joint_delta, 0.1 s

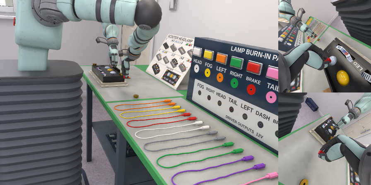R joints 83 57 -93 116 101 -37 -11, 390 -60 92, 0 0 -100, 1 100 0, 7, tips 13 30 104, 18 48 105, 3 50 105. L joints 112 62 -137 117 -10 17 74, 391 157 95, 0 0 -100, 0 100 0, 7, tips 13 -28 104, 17 -47 105, 4 -48 105. Torso joints 245. Base. Camera -6 -1121 381, 39 87 -31, 92 -39 7

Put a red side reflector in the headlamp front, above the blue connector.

R497504501501503501494493t502517494i499489496m500496498 L503496500500502497503493t502485495i500510496m500505497 B493554500
